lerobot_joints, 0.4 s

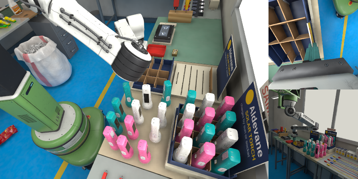R joints 45 69 -125 137 50 -84 33, 622 120 68, 0 0 -100, -93 37 0, 2. Torso joints 525. Base. Camera 614 -548 630, -5 63 -78, 99 -6 -11
{"j1.pos": 44.5, "j2.pos": 69.1, "j3.pos": -125.1, "j4.pos": 136.8, "j5.pos": 50.1, "j6.pos": -83.9, "j7.pos": 32.7, "grip.pos": 2, "t1.pos": 524.5, "forward.pos": 0.0, "left.pos": 0.0, "turn_left.pos": 0.0}

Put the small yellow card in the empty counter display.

{"j1.pos": 44.1, "j2.pos": 68.3, "j3.pos": -127.4, "j4.pos": 134.7, "j5.pos": 48.0, "j6.pos": -82.1, "j7.pos": 32.6, "grip.pos": 3, "t1.pos": 523.7, "forward.pos": 0.0, "left.pos": 0.0, "turn_left.pos": 0.0}
